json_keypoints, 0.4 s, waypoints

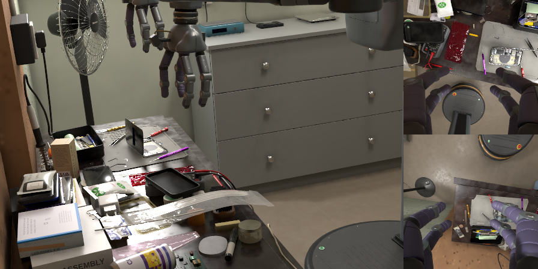R 683 -281 252, 0 0 -100, -18 98 0, 96, tips 22 -62 176, 22 54 176, -22 54 176, -22 -54 176. L 665 81 173, 12 2 -99, 23 -97 1, 97, tips 22 62 176, 22 -54 176, -22 -54 176, -22 54 176. Camera 992 1533 564, -23 -92 -32, -96 27 -8
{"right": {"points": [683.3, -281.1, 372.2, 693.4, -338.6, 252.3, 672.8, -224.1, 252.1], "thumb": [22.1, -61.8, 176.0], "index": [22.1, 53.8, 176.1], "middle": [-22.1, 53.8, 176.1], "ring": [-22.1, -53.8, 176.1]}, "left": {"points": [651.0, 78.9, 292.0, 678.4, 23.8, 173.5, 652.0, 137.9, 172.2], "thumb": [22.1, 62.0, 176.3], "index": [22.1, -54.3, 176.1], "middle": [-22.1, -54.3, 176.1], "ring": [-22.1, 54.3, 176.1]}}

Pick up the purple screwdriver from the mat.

{"right": {"points": [710.5, -227.2, 387.3, 721.3, -268.5, 267.5, 699.5, -186.6, 267.2], "thumb": [22.1, -47.1, 176.0], "index": [22.1, 34.2, 176.1], "middle": [-22.1, 34.2, 176.1], "ring": [-22.1, -34.3, 176.1]}, "left": {"points": [668.4, 36.6, 238.4, 702.6, -1.0, 121.6, 675.6, 80.1, 118.9], "thumb": [22.1, 47.5, 176.3], "index": [22.1, -34.6, 159.1], "middle": [-22.1, -34.6, 159.1], "ring": [-22.1, 34.6, 159.1]}}
